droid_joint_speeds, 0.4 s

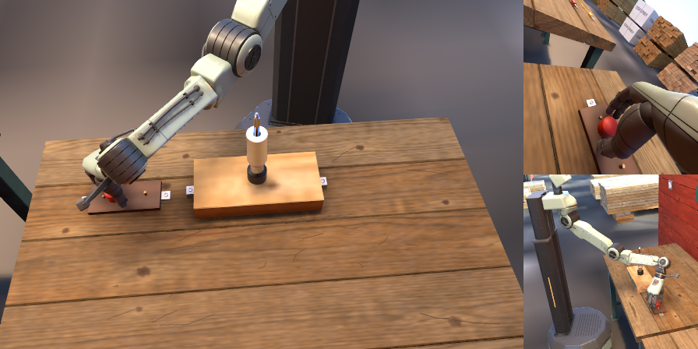R joints 25 54 38 -37 -99 99, 651 -404 35, 0 0 -100, -61 -80 0, 57, tips 20 18 149, 31 94 150, 8 94 150, -13 49 79. Torso joints 520. Base. Camera 1113 31 905, -55 -9 -83, -17 98 1

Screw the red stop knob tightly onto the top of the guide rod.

[0.00, 0.00, 0.00, 0.00, 0.00, 0.00, 0.63, 0.000, 0.015, 0.000, 0.000, -0.017, 0.000, 0.000, -0.018, 0.000, 0.000, 0.000, 0.000, 0.000, 0.000, 0.000, 0.000]
